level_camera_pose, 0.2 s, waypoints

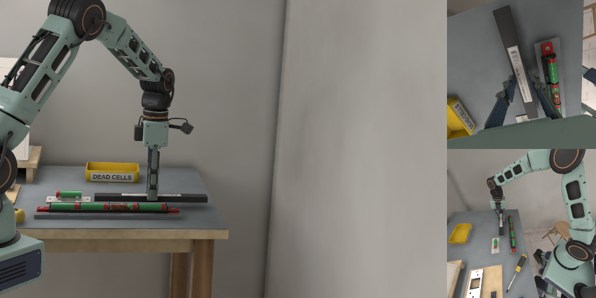R -150 521 1825, -1 100 0, 17 0 -99, 32. Base. Camera 566, 1 22 98, 100 -6 0
R462630706499600500517500401032 B500500500

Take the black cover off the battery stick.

R462634706500600500516500401000
